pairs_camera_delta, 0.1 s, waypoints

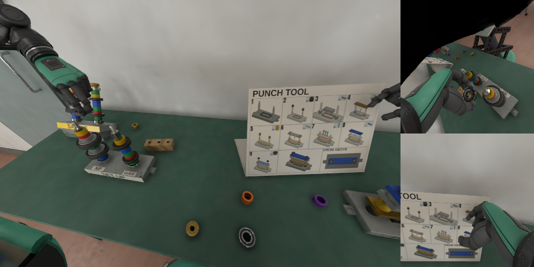R 493 -66 363, -45 55 70, 28 -66 70, 28, tips 15 17 124, 15 77 125, 6 43 74, -10 40 66, -22 39 60. L -363 -76 405, 3 74 67, -86 -32 40, 34, tips 15 -21 124, 23 -70 125, 6 -71 125, -11 -43 55, -22 -42 51. Base. Head 13 33. Camera 448, -4 -74 -67

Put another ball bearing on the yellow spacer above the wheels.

R: position x=+32 y=-3 z=-2 rotation rx=+0.1 ry=+1.6 rz=+1.0 grip=+1 thumb thumb_x=+0 thumb_y=+0 thumb_z=+0 index index_x=+0 index_y=+0 index_z=+0 middle middle_x=+0 middle_y=+0 middle_z=-1 ring ring_x=+0 ring_y=+1 ring_z=-1 little little_x=+0 little_y=+0 little_z=+0 | L: position x=+1 y=+0 z=+1 rotation rx=+0.0 ry=+0.0 rz=+0.0 grip=-15 thumb thumb_x=+2 thumb_y=-23 thumb_z=-6 index index_x=-1 index_y=+12 index_z=-3 middle middle_x=+0 middle_y=+11 middle_z=-4 ring ring_x=+0 ring_y=+0 ring_z=+0 little little_x=+0 little_y=+0 little_z=+0 | base forward=+0 left=+0 turn_left=+0.0
